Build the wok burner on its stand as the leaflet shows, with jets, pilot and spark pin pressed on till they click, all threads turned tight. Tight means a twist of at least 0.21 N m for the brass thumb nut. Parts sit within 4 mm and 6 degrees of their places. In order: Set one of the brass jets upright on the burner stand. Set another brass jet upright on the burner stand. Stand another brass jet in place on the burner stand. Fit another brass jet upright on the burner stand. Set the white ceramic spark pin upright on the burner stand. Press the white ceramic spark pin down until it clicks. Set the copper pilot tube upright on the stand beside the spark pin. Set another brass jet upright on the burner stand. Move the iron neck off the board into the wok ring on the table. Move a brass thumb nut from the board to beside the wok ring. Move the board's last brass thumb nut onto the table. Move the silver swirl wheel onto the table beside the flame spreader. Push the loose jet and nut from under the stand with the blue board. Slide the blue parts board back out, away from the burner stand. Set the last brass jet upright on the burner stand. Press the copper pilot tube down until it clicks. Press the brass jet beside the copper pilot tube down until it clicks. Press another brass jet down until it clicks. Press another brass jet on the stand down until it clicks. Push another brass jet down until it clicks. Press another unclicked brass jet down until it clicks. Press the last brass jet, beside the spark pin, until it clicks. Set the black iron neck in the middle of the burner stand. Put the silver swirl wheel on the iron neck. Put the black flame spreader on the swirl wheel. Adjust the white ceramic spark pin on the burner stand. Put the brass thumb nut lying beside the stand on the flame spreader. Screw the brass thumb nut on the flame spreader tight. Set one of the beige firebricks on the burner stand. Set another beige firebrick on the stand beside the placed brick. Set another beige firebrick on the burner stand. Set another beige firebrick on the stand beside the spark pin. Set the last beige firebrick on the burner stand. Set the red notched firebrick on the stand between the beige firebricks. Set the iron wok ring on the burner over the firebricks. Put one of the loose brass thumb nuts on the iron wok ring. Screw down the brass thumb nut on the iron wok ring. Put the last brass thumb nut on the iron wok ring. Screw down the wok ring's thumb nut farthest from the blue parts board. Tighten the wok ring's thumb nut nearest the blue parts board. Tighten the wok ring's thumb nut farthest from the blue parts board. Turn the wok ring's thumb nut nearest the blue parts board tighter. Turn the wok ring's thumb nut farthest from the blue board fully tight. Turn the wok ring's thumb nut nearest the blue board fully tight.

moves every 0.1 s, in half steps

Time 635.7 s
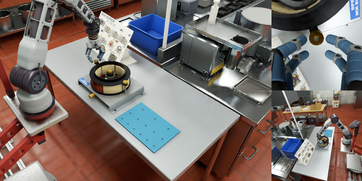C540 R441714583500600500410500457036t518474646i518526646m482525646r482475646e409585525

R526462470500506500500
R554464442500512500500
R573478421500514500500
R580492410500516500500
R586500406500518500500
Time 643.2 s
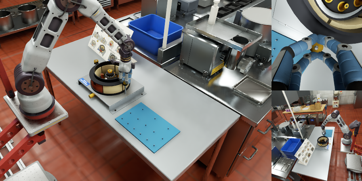C540 R493715526500600500528500596000t521496645i518505647m482503646r482498646e433585498

hold
R498498498500514500500
R498498498500524500500m500470479
R498498498498528502500
R498498500498530502500
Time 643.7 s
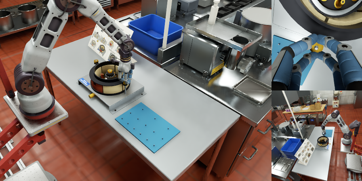C540 R493715526500600500541500591000t521496645i518505647m482504647r482498646e433585498

R498498500500530500500m500469479
R498498498500528500500
R498498498500518500500
hold
hold
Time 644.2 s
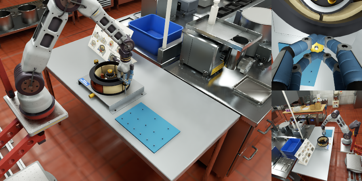C540 R493715526500600500557500582000t521496645i518505647m482504647r482498646e433585498

R498498500500512500500
R498498500500524500500
R498498500500530502500
R498498500500530502500
R498498500500530500500
